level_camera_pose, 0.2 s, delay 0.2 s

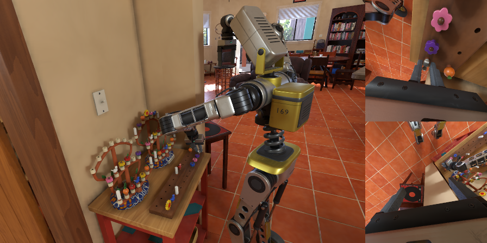R 240 127 1142, 0 100 0, -72 0 -69, 110. L 66 645 1082, 26 93 27, -92 16 35, 20. Base. Camera 1456, -2 38 92, 100 6 0
R560532536500600500428500431110 L517661520526593527408516535020 B500500500

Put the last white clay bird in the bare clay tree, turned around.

R560532535 L517664521525593527407515535011
